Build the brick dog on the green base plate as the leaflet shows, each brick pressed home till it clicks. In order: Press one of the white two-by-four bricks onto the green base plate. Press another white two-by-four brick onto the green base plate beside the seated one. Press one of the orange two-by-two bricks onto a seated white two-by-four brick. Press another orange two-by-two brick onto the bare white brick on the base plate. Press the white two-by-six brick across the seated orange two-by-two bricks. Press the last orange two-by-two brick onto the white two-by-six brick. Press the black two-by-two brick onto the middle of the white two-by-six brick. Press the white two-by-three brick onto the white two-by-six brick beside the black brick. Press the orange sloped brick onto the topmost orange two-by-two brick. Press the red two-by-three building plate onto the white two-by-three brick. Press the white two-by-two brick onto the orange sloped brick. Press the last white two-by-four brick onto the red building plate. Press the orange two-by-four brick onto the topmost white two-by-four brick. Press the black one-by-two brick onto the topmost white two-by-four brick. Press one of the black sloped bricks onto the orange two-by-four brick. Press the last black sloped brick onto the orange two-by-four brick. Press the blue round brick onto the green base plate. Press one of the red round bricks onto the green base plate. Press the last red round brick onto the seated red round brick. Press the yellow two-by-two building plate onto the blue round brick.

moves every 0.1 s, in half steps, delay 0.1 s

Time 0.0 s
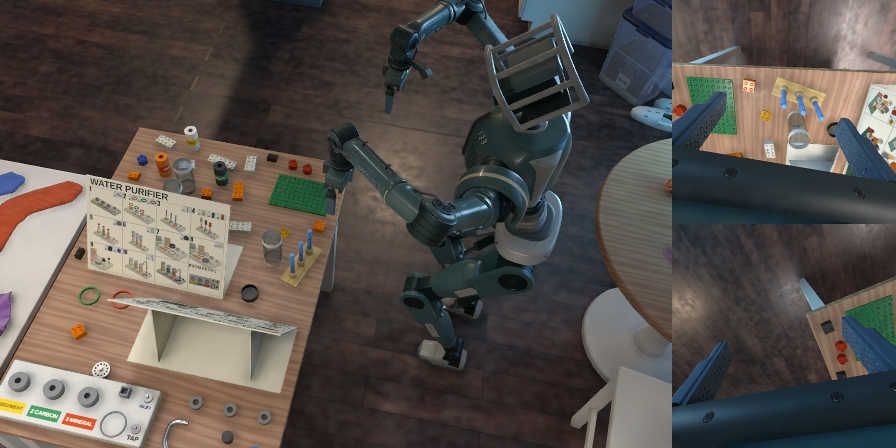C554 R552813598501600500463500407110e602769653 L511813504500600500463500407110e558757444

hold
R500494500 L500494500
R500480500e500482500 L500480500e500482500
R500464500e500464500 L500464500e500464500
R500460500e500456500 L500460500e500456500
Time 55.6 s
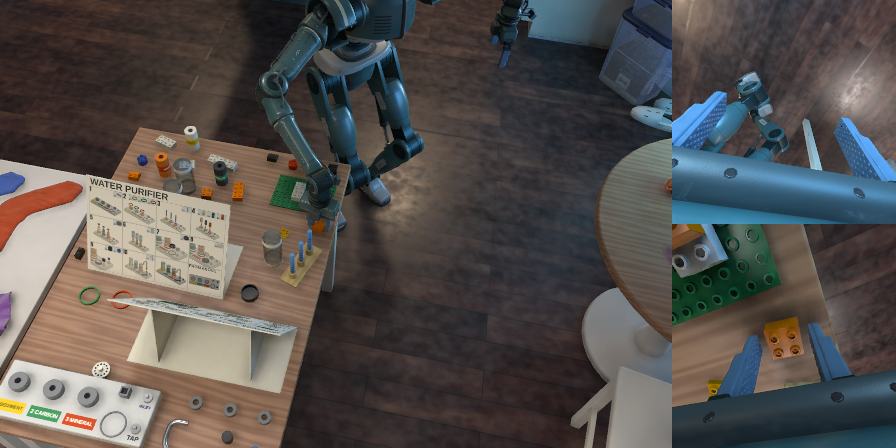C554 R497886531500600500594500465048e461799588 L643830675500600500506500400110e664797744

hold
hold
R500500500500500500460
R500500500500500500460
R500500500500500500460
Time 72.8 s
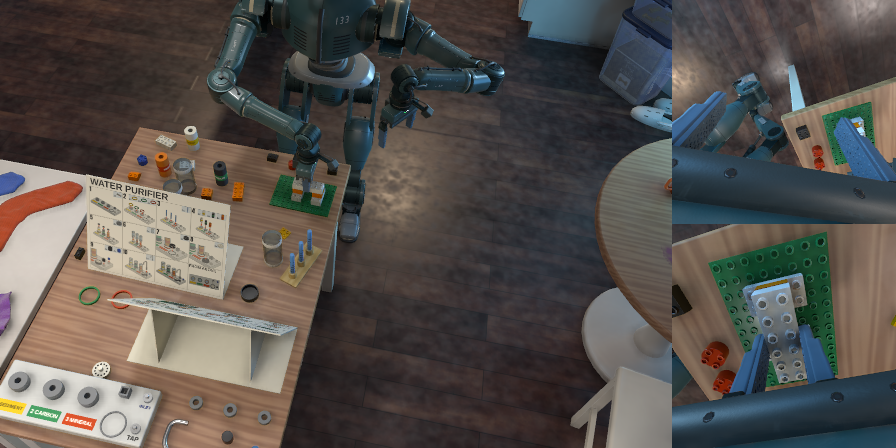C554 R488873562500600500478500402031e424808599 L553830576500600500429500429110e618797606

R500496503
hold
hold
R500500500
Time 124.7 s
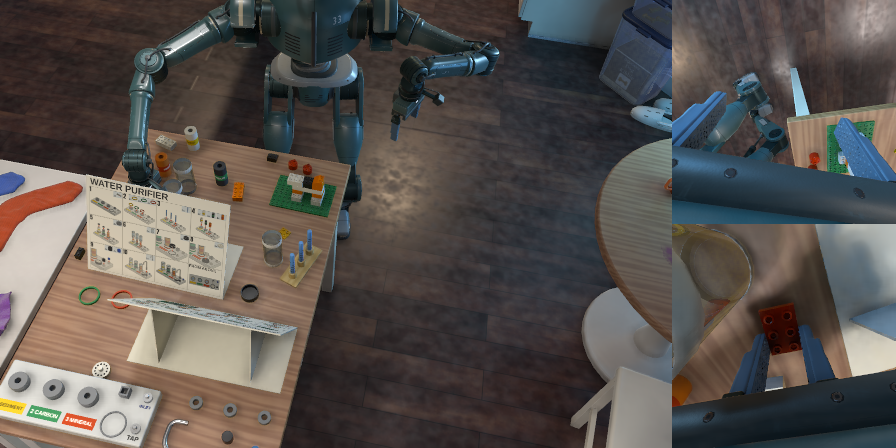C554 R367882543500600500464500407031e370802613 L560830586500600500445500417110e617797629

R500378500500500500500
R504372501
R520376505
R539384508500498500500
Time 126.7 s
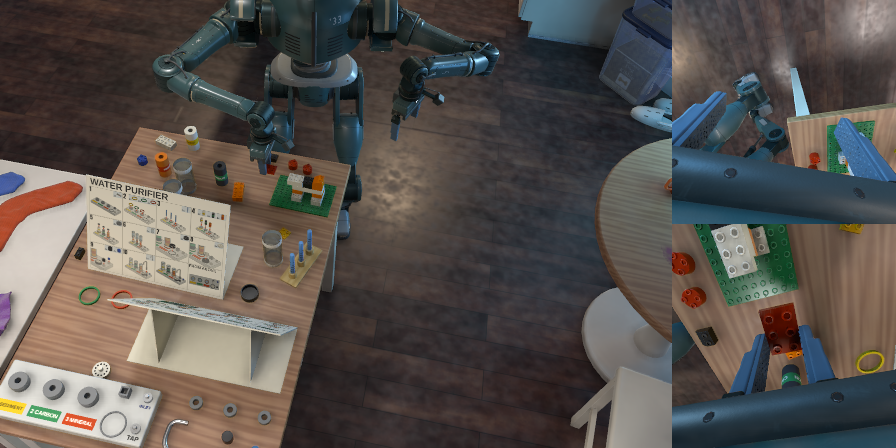C554 R459853561499600500477500403031e391793592 L560830586500600500445500417110e617797629

R577542516499496499500
R541542508
R514528502
R503510500
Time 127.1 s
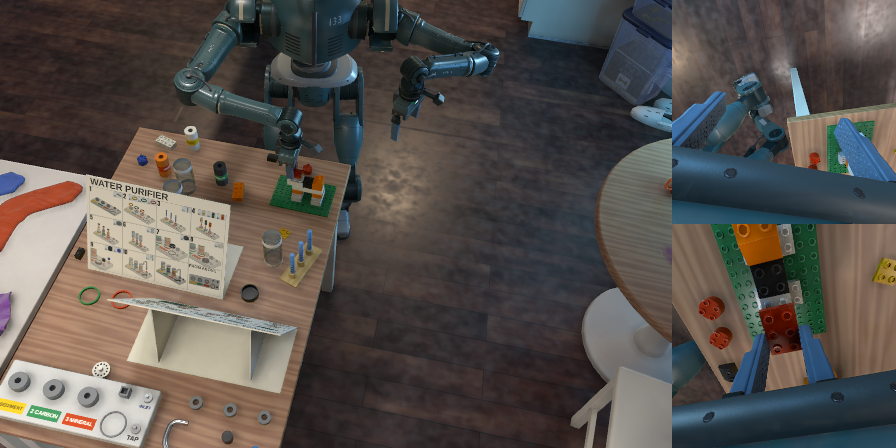C554 R475861564500600499479499402031e405798586 L560830586500600500445500417110e617797629

hold
R500500500
hold
R500502500
R500506500501500501500
R500508500
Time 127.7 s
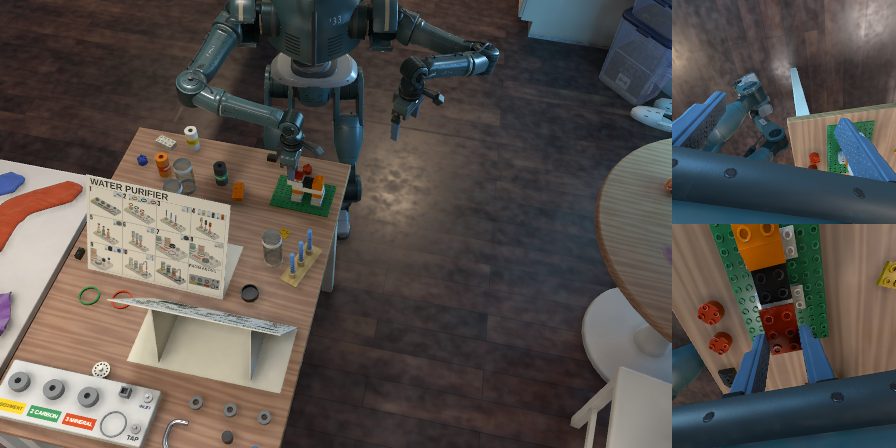C554 R476863564500600499479499402031e405799586 L560830586500600500445500417110e617797629

R500508500
R500510500
R500510500
R500512500
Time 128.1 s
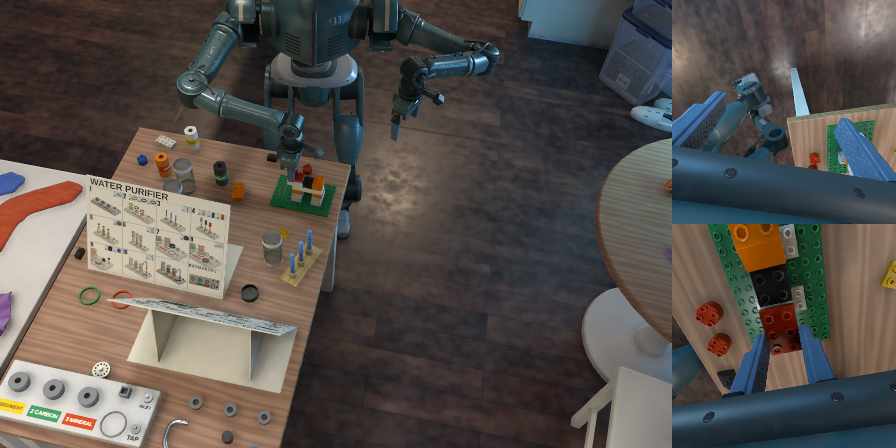C554 R476865564499600500479500402031e406800586 L560830586500600500445500417110e617797629

R500516500
R499522501
R499528501
hold
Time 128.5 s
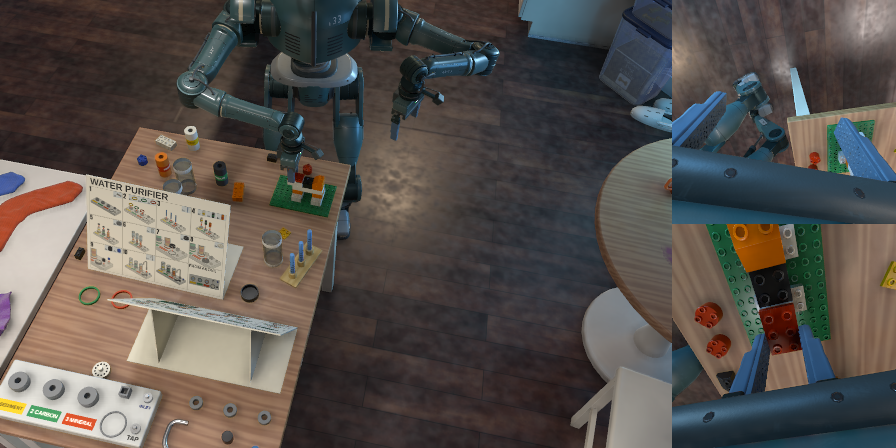C554 R476866564500600499479499402031e406800586 L560830586500600500445500417110e617797629

hold
R499514501503500500511
R499506501
R500502500
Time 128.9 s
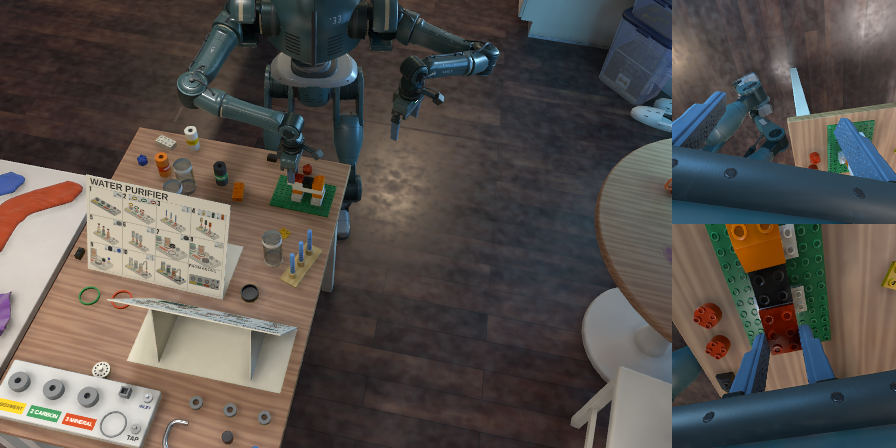C554 R476866564500600500479500402033e406801586 L560830586500600500445500417110e617797629

R500492500
hold
hold
hold
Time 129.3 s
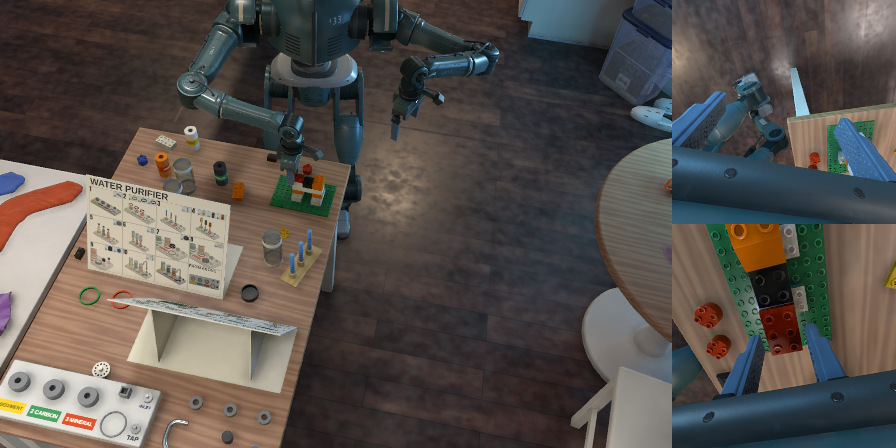C554 R476866564500600501479501402042e406801586 L560830586500600500445500417110e617797629

hold
R500474500500500500506
R497446500500502500500
R474418499499510499500
R446412497500522500500
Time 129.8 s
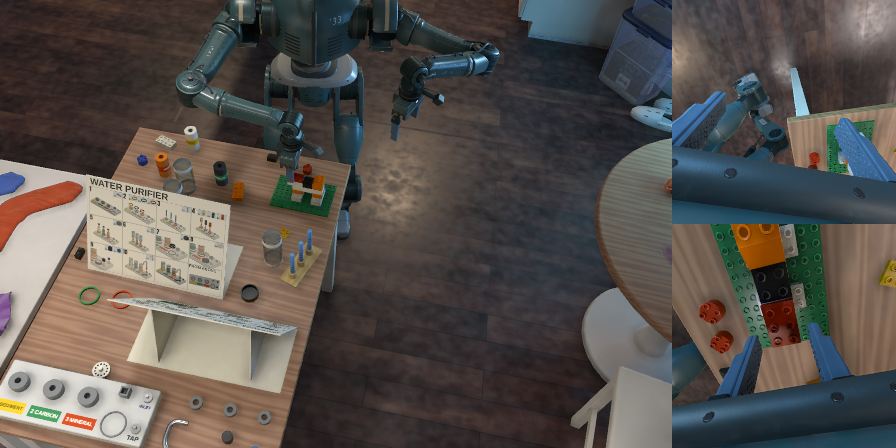C554 R476861564500600500479500402048e405798586 L560830586500600500445500417110e617797629

R410432495500538500500
R385464494500548500500e409476550
R369490493500554500500e402488565
R366502493501554501500e410498570
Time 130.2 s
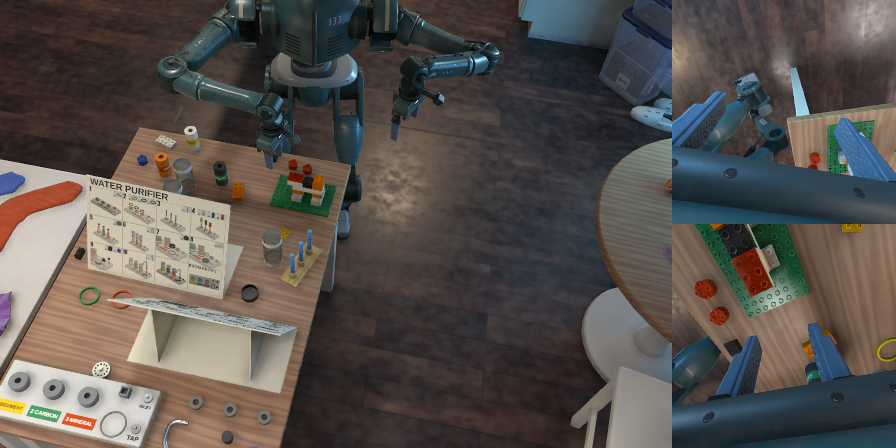C554 R459847563500600500456500410048e390791593 L560830586500600500445500417110e617797629

R366508493501554501500e416502575
R365510492500554500500e429502576
R366510493500554500500e436500577
R368508492500554500500
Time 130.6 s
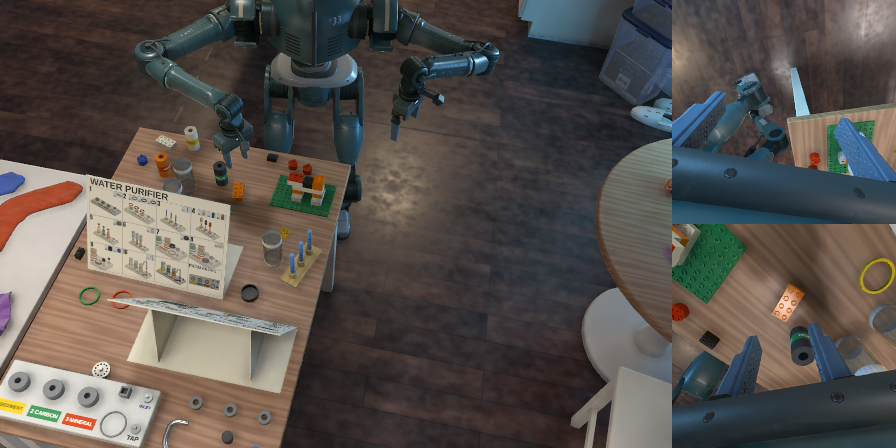C554 R431848562500600500425500434048e372791609 L560830586500600500445500417110e617797629

R368508492500556500500
R368508492500554500500
R365508492500554503500
R368508492500554503500
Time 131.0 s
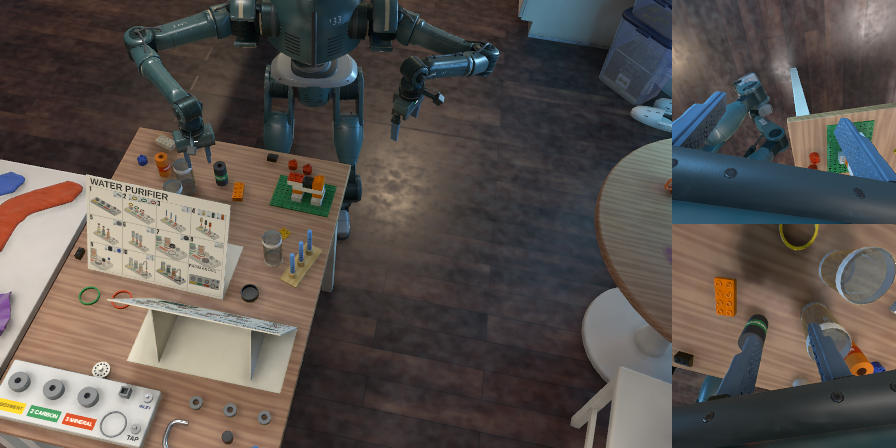C554 R403850561500600500405500469048e362791624 L560830586500600500445500417110e617797629

R368510492500554500500
R368514492500554500500
R369524493499554501500
R375540493499550501500e497502506
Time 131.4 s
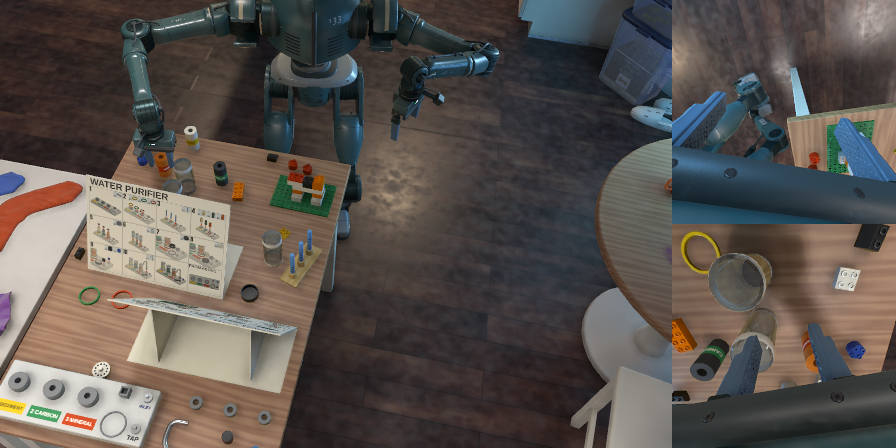C554 R375852559500600501400500508048e359792632 L560830586500600500445500417110e617797629

R403570494499540501500e503506494
R433594494499526501500
R467594498500512500500
R490574499500504500500
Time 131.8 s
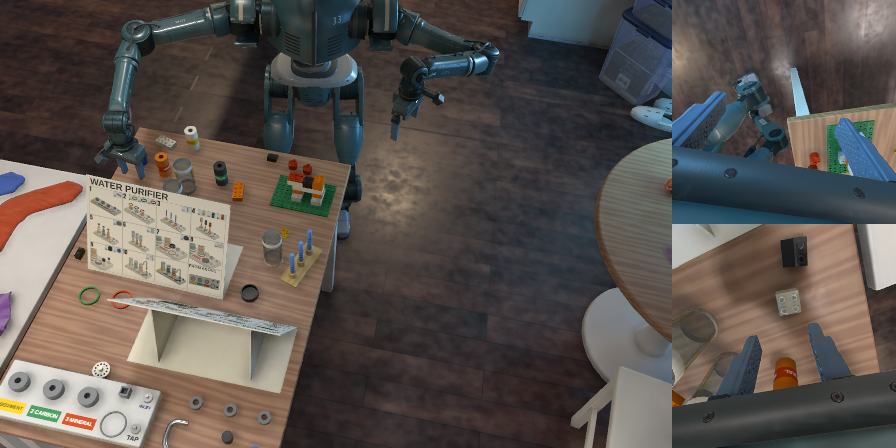C554 R354865558500600500407500538048e359794631 L560830586500600500445500417110e617797629

R501542499
hold
hold
hold
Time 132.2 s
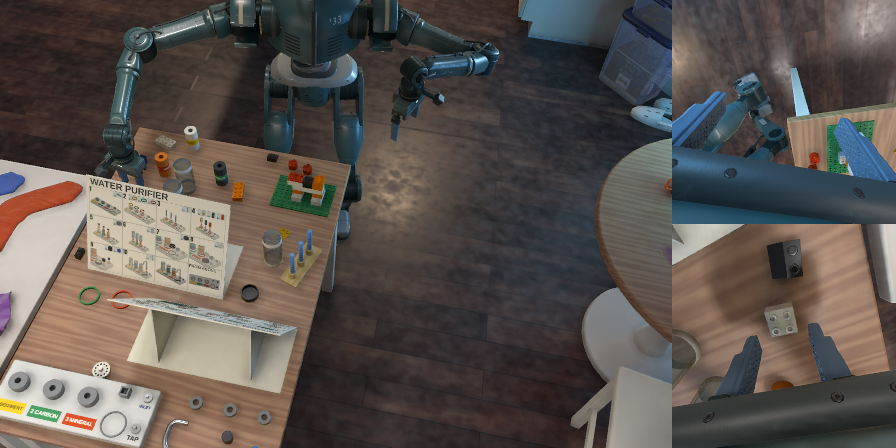C554 R352876558500600500408500540048e361797629 L560830586500600500445500417110e617797629

hold
hold
R501518501
R501536501499498501500
R501548501
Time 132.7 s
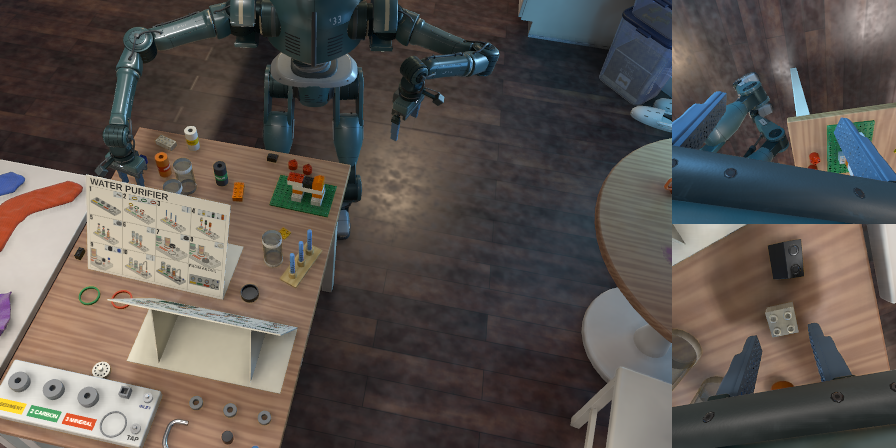C554 R353877558500600500408500539048e361797628 L560830586500600500445500417110e617797629

R500544500
R500528500
hold
hold
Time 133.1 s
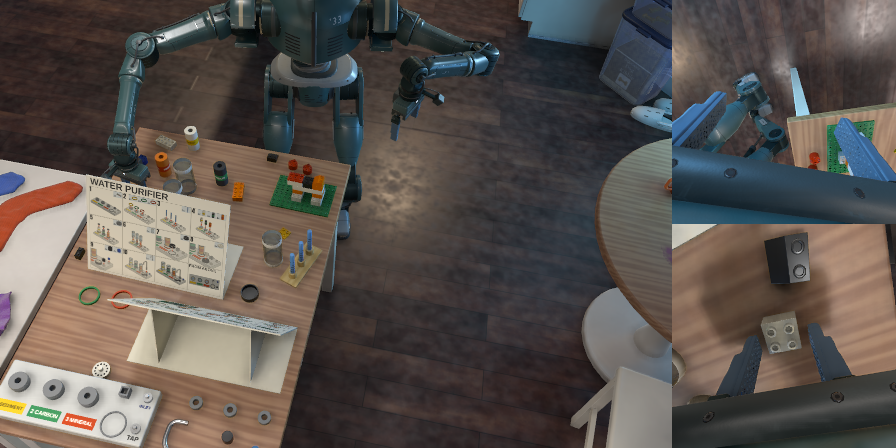C554 R353885558499600500408500538048e362800627 L560830586500600500445500417110e617797629

hold
R500500500500500500460
R500500500500500500460
R500500500500500500460
R500500500500500500464
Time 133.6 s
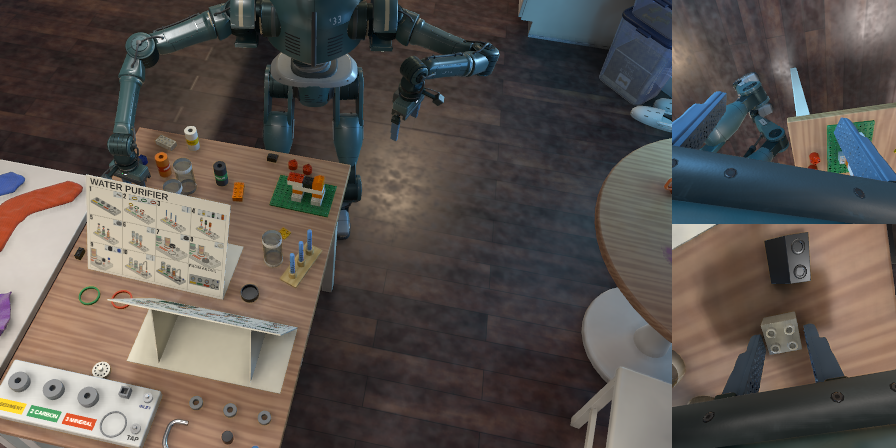C554 R353885558499600500408500538036e362800627 L560830586500600500445500417110e617797629

hold
hold
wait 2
R507478501
R517452502
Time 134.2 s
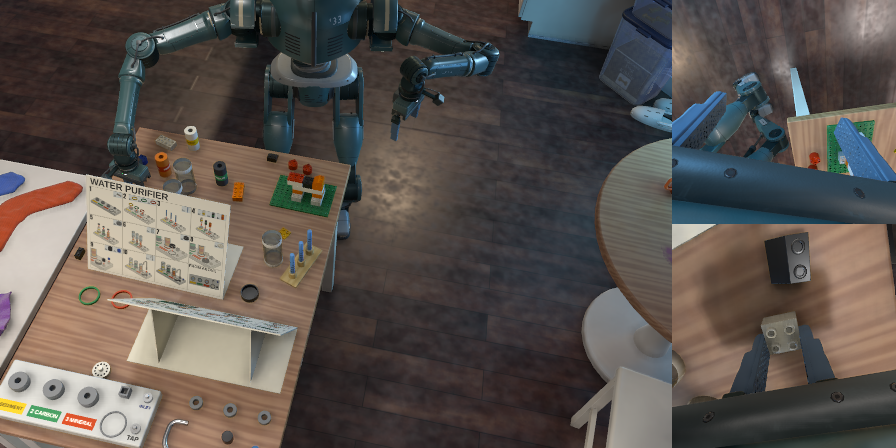C554 R353885558499600500408500538031e362800627 L560830586500600500445500417110e617797629

R534422507500496500500
R549404514501488499500
R564398522501478499500
R574402528501470499500
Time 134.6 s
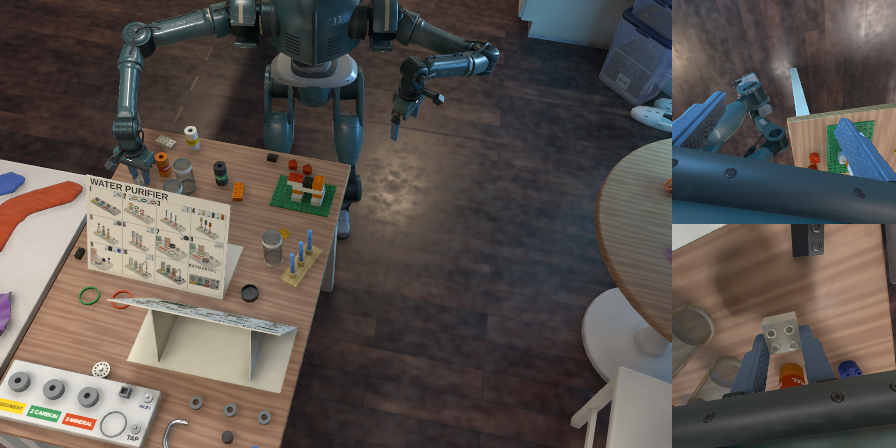C554 R361868560500600499406500533031e359795632 L560830586500600500445500417110e617797629

R583408534501462501500
R591418536503456500500
R604438534503452500500
R615458530501452499500
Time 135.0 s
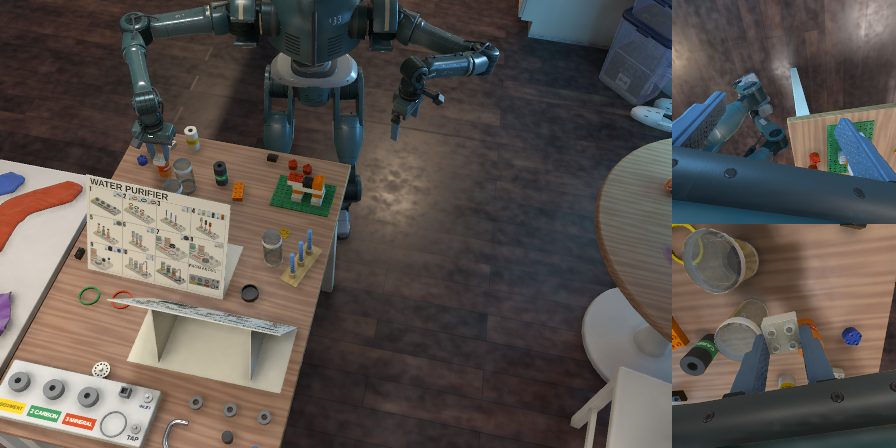C554 R376851566499600499400499510031e357791638 L560830586500600500445500417110e617797629

R623482524501454499500e507494468
R627502520501456499500e514496454
R627518514501458499500e523504438
R627526509501460499500e531510426
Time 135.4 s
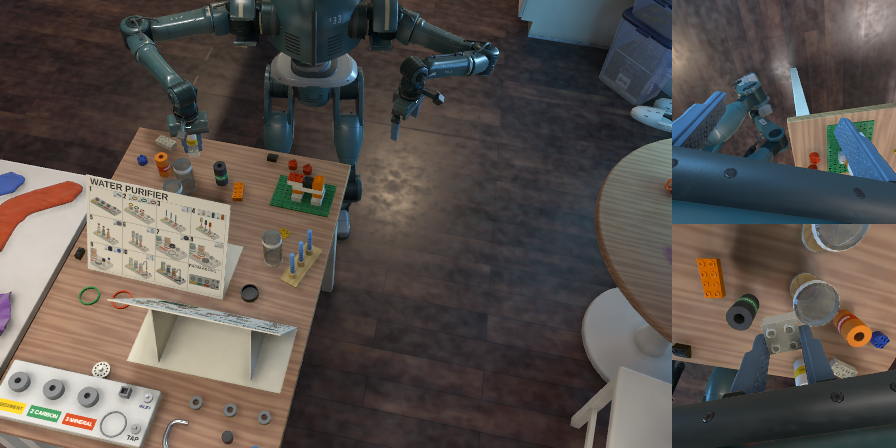C554 R404847572499600500404499473031e359790633 L560830586500600500445500417110e617797629

R628524501501460499500e543508413
R627518496500460500500
R628510491500458500500
R627506487500458500500
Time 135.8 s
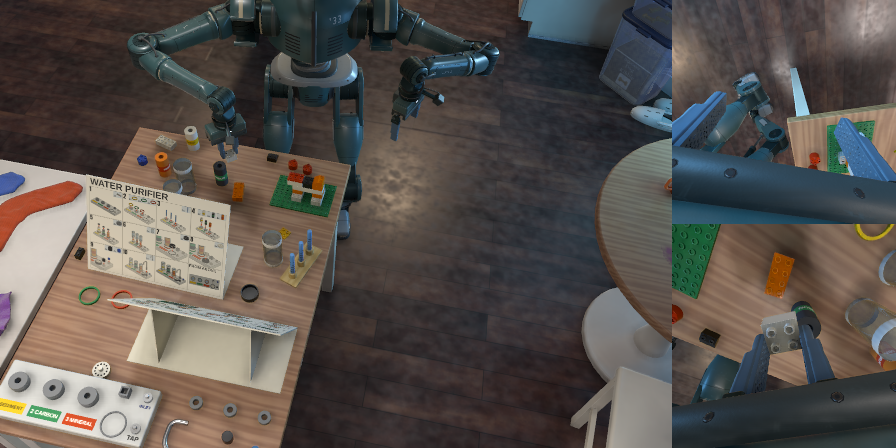C554 R431851572499600500416499446031e367792615 L560830586500600500445500417110e617797629

R625502483500458500500
R626500479499458499500e596502417
R628498477499458499500e602496425
R626496476500458500500
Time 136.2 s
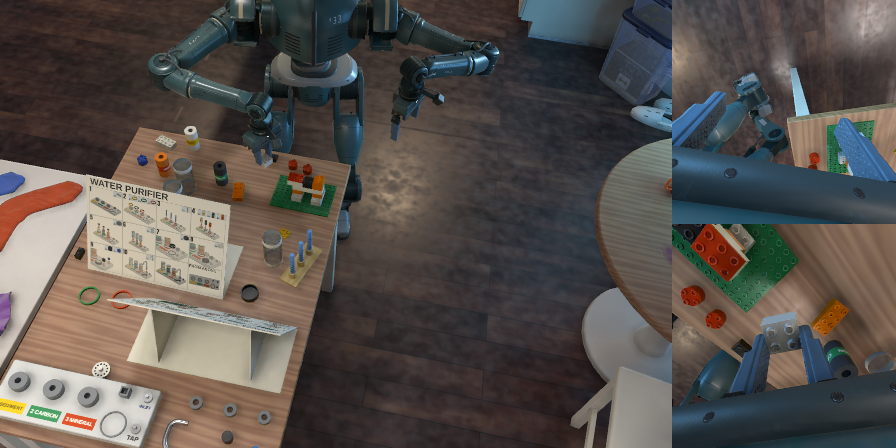C554 R457852568499600500436499423031e385793596 L560830586500600500445500417110e617797629

R625496477500460500500
R625498477499460499500
R623504476499458499500
R615510477499462499500
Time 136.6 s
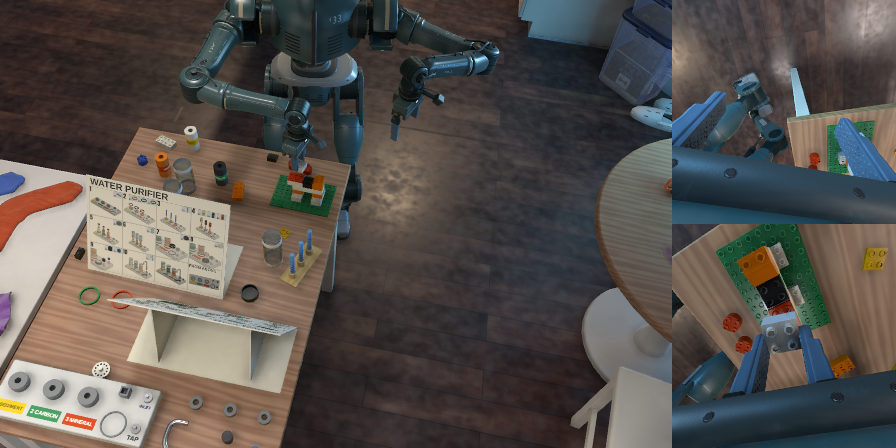C554 R483851563499600500462500408031e409793584 L560830586500600500445500417110e617797629

R581524481499472499500
R543532488499484499500
R514524494
R503510497
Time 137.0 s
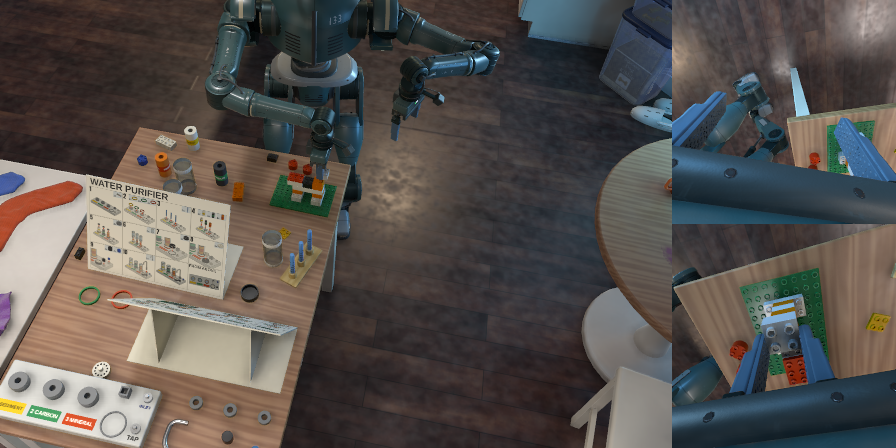C554 R498856559499600500479500402031e427796581 L560830586500600500445500417110e617797629

hold
hold
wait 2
R500504500501498499500
R499506499503498497500
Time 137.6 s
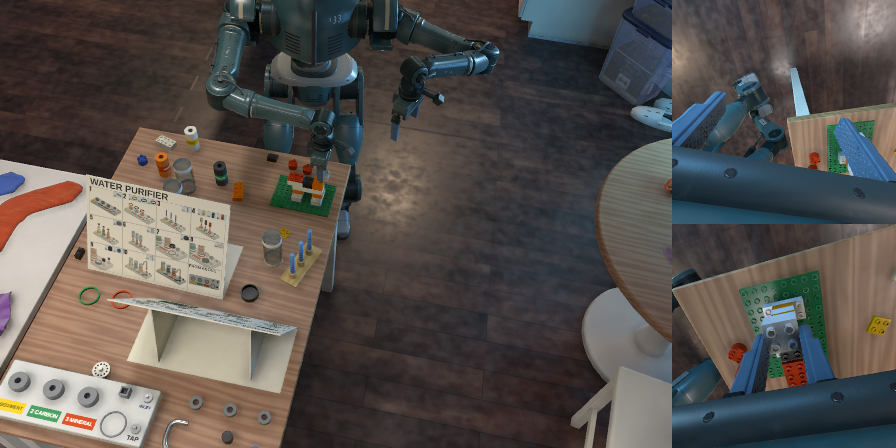C554 R498857559500600500479499402031e427796581 L560830586500600500445500417110e617797629

R499508499
R500508500
R500510500
R500510500
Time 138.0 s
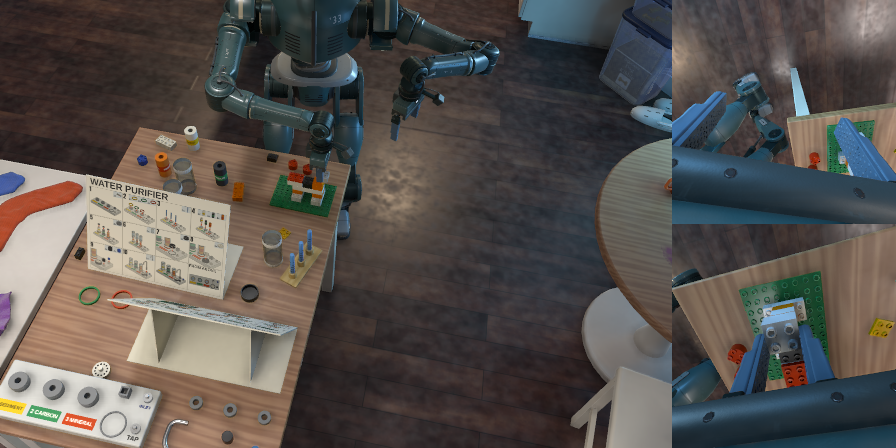C554 R498858559501600501480501402031e426797581 L560830586500600500445500417110e617797629

R500508500
R500512500
R500514500
R500518500
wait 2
R500506500
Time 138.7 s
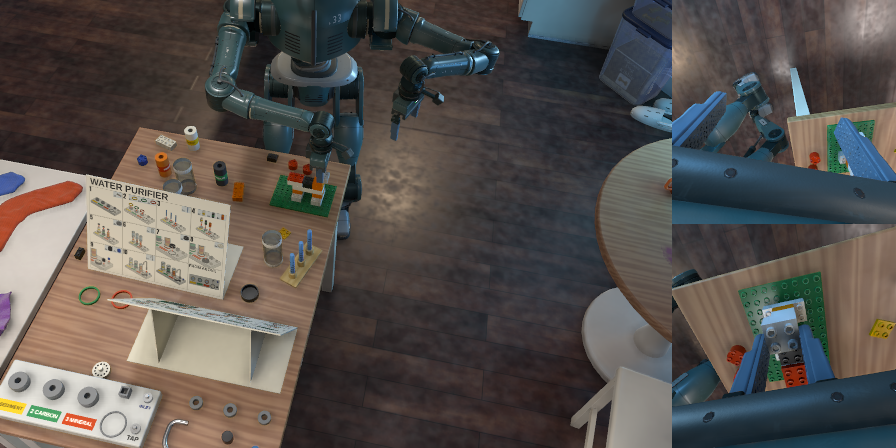C554 R498859559501600500479500402031e427798581 L560830586500600500445500417110e617797629

R500498500
R500494500
hold
hold
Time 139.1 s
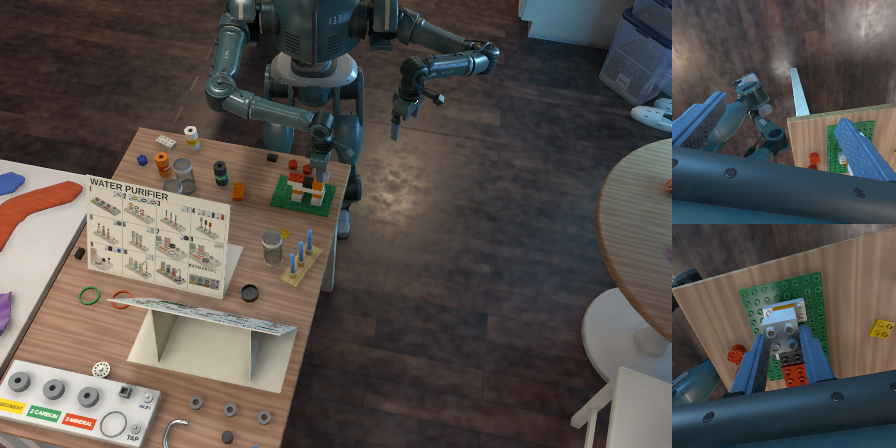C554 R498858559501600501480501402031e427797581 L560830586500600500445500417110e617797629

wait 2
R501500501
hold
R501502501499500499500
R500506500
R499508499
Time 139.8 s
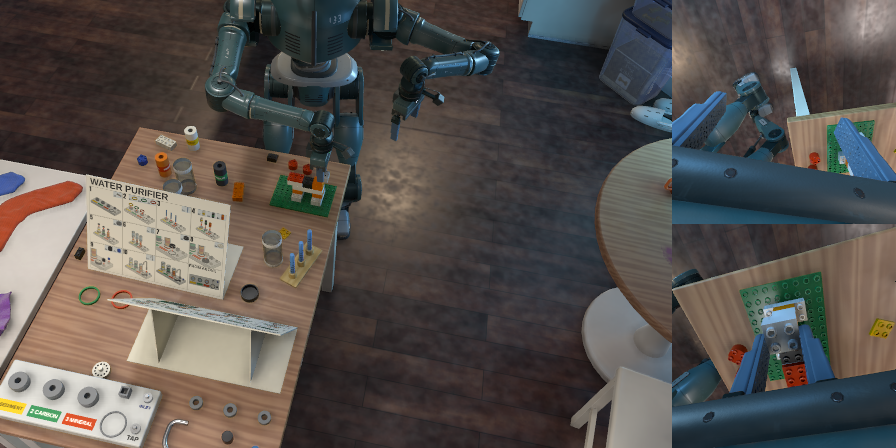C554 R498858559501600500479501402031e426797581 L560830586500600500445500417110e617797629

R500510500
R500508500
R500512500
R499514501
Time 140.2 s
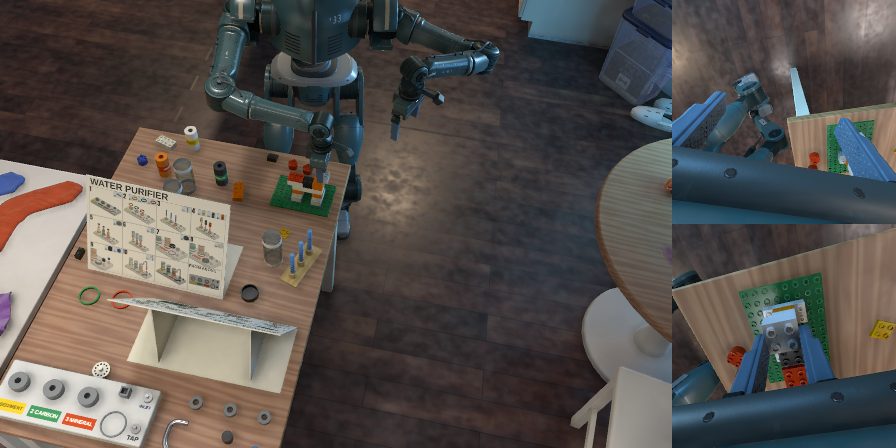C554 R498859559502600500479500402031e426798581 L560830586500600500445500417110e617797629

hold
hold
R500506500501500501511
R500504500
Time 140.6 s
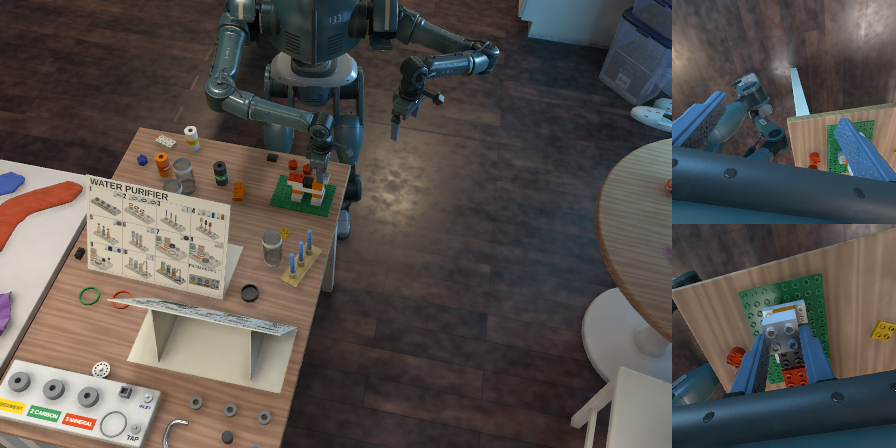C554 R498860559502600500479500402031e426798581 L560830586500600500445500417110e617797629

R499502501
hold
R500498500
hold
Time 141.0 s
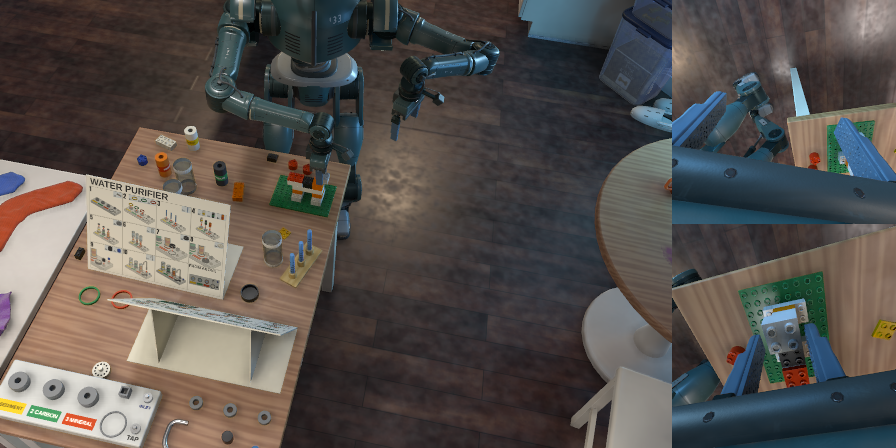C554 R498860559501600501479501402042e426798581 L560830586500600500445500417110e617797629

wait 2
R496478502500502500500
R485458505500504500500
R451450513499508501500
R418458520499514501500
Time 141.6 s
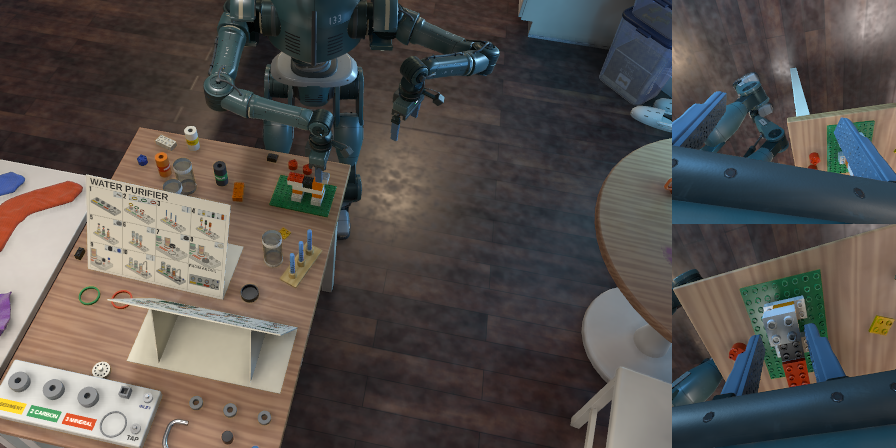C554 R497856560501600500478501402042e425796581 L560830586500600500445500417110e617797629

R416470522500516500500
R433484518501514501500
R464494511
hold
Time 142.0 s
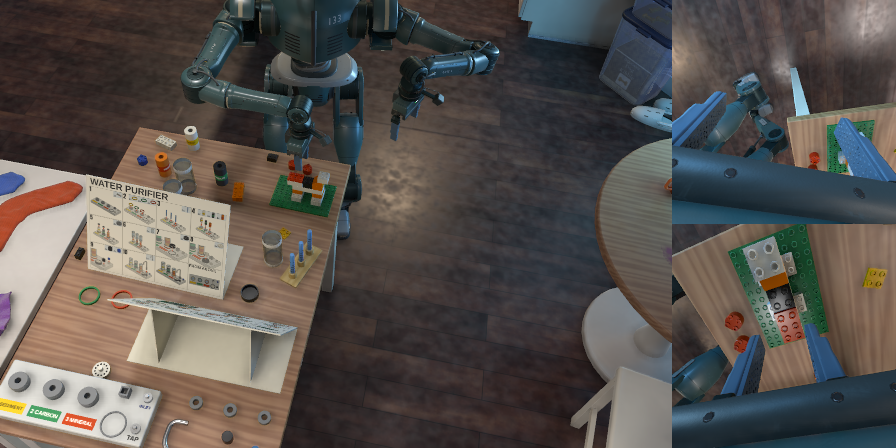C554 R481849564500600499469500405042e409793584 L560830586500600500445500417110e617797629

R500500500500500500500
hold
B499500499
B493497495
B481491487
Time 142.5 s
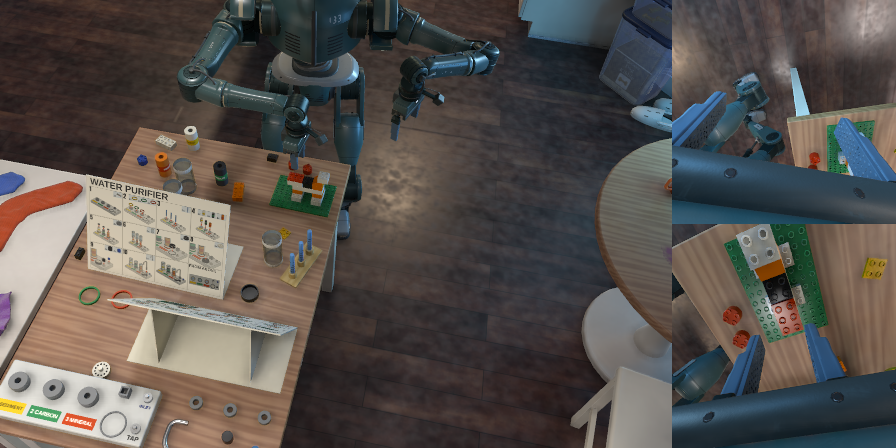C554 R480849564500600499468500405042e408792584 L560830586500600500445500417110e617797629

B467485477
B455480469
B447477464
B444475462
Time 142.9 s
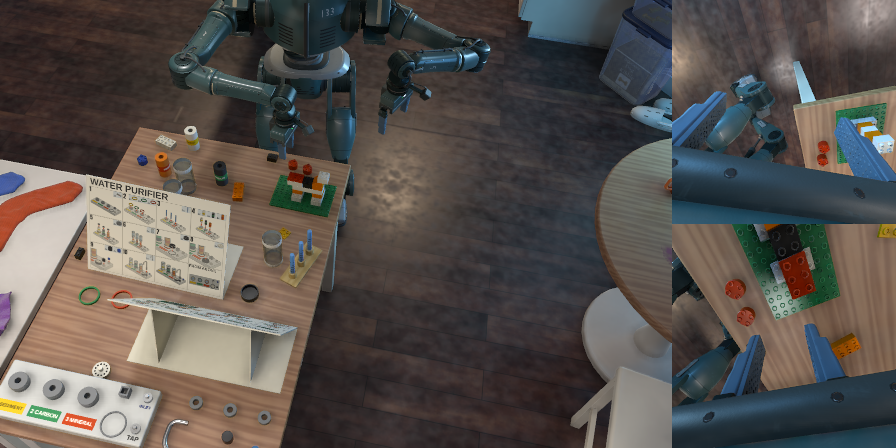C554 R468849577500600500462500407042e397792601 L549830594500600500440500420110e609797633

B446476463
B451479466
B461483472
B473488481
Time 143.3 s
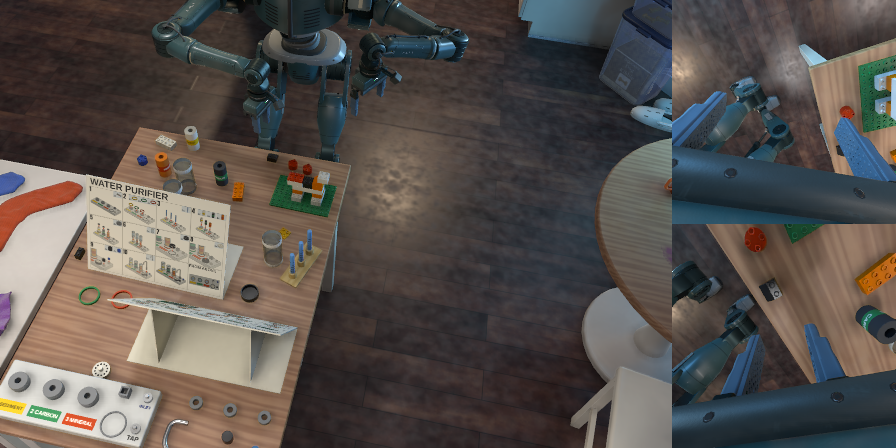C554 R448849603500600499453500412042e380793634 L530830611500600500432500427110e594797643

B488495491
hold
hold
hold
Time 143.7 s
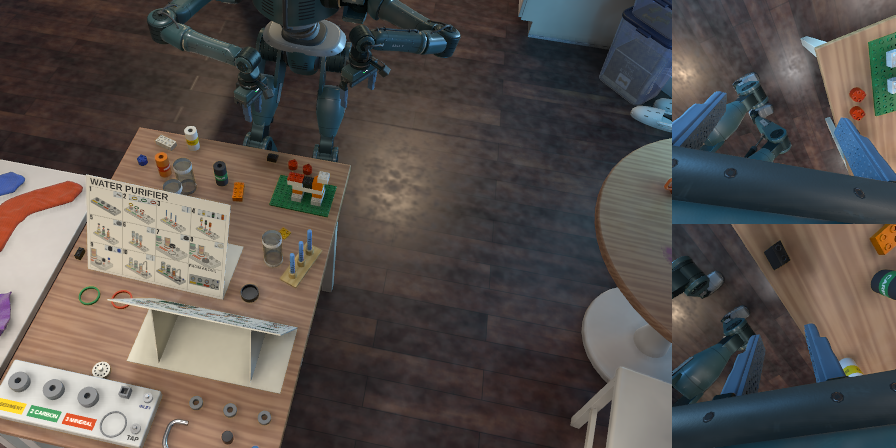C554 R442849611500600499449499414042e376793646 L525830617500600500429500430110e590797647

hold
hold
hold
R475504501500500500506
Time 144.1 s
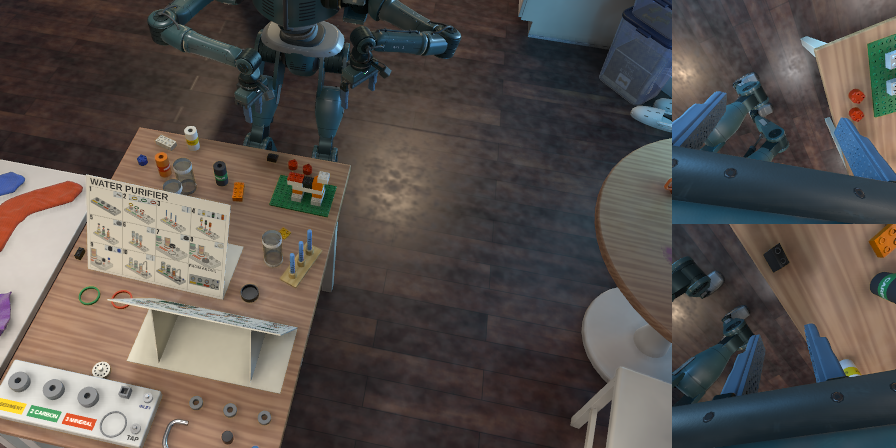C554 R443849611500600500449500414042e376793645 L525830616500600500429500429110e590797646

R445510502
R408516501500498500500
R383520502
R368524503500498500500
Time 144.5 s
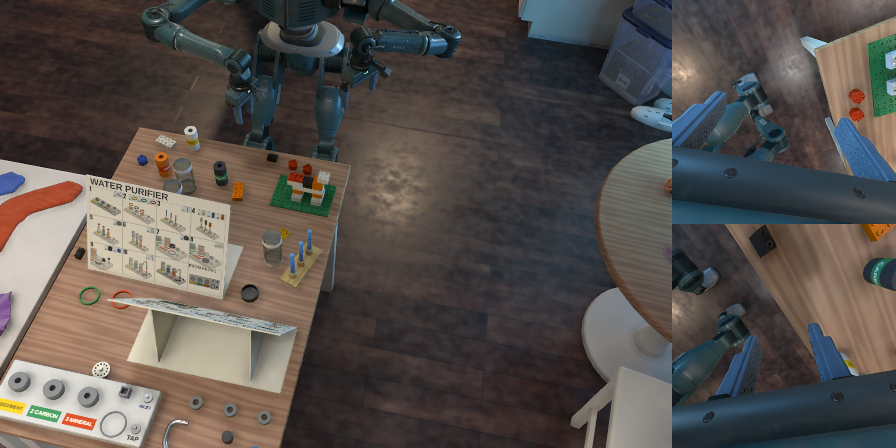C554 R432851611500600499450500413048e368793650 L525830616500600500429500429110e590797647

R364524502500498500500
R363524503501496501500
R363524503
R364528502500498500500
